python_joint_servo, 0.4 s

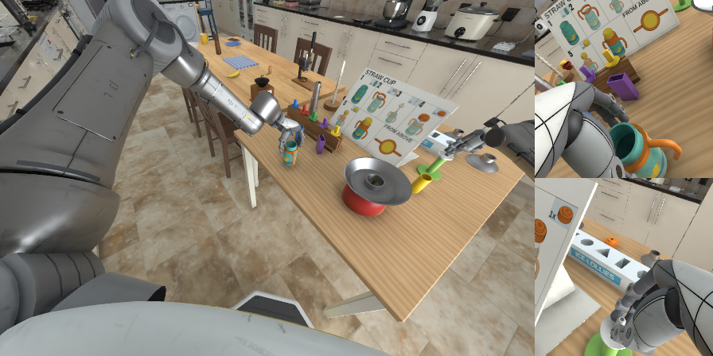R joints 45 63 -34 70 63 -52 48, 782 -566 885, 18 32 -93, 87 -49 0, 4, tips 17 39 134, 26 58 135, 6 60 135, -11 46 61. L joints 105 36 -135 89 40 0 88, 726 39 850, -3 -4 -100, -73 69 -1, 71, tips 11 -7 134, 26 -94 135, 6 -95 135, -11 -43 71. Torso joints 650. Base. Head 12 50. Camera 132 14 1344, 63 13 -77, 21 -98 0
right.servo_j([0.779, 1.108, -0.602, 1.218, 1.093, -0.910, 0.842])
right.gripper.move(0.004)
right.move_thumb(0.017, 0.039, 0.134)
right.move_index(0.026, 0.058, 0.135)
right.move_middle(0.006, 0.060, 0.135)
right.move_ring(-0.011, 0.046, 0.061)
left.servo_j([1.835, 0.632, -2.362, 1.559, 0.704, 0.003, 1.542])
left.gripper.move(0.071)
left.move_thumb(0.011, -0.007, 0.134)
left.move_index(0.026, -0.094, 0.135)
left.move_middle(0.006, -0.095, 0.135)
left.move_ring(-0.011, -0.043, 0.071)
torso.move(0.650)
base.move(0.000, 0.000, 0.000)
head.move(0.208, 0.868)

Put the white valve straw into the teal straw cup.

right.servo_j([0.791, 1.124, -0.594, 1.233, 1.103, -0.936, 0.844])
right.gripper.move(0.000)
right.move_thumb(0.017, 0.049, 0.130)
right.move_index(0.025, 0.053, 0.133)
right.move_middle(0.006, 0.054, 0.132)
right.move_ring(-0.011, 0.046, 0.060)
left.servo_j([1.877, 0.636, -2.387, 1.576, 0.719, 0.022, 1.551])
left.move_index(0.026, -0.093, 0.135)
left.move_middle(0.006, -0.094, 0.135)
